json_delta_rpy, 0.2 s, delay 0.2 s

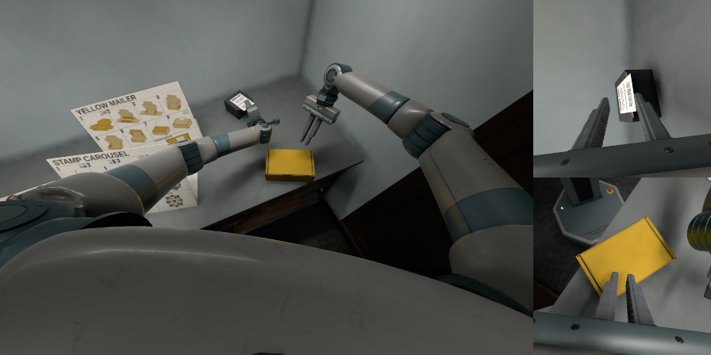R 629 -60 165, -36 22 -91, 53 85 0, 14. L 836 234 108, 84 45 -30, -19 -28 -94, 44. Base. Camera 119 11 801, 44 8 -90, 18 -98 0

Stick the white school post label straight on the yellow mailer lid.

{"left": {"position": {"x": 13.5, "y": 6.0, "z": -6.5}}}
